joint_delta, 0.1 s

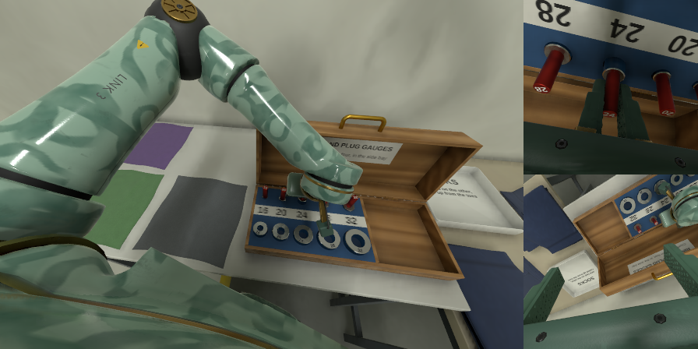R joints 168 42 -101 101 -93 144 -171, 295 -199 500, 12 1 -99, 0 100 1, 110. L joints 114 6 -117 115 -135 90 -78, 427 22 78, 42 12 -90, -27 96 1, 14. Torso joints 314. Base. Head 23 52. Camera 145 29 483, 57 24 -78, 39 -92 0

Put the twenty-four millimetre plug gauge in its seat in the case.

L494497495498494498506486 E500501
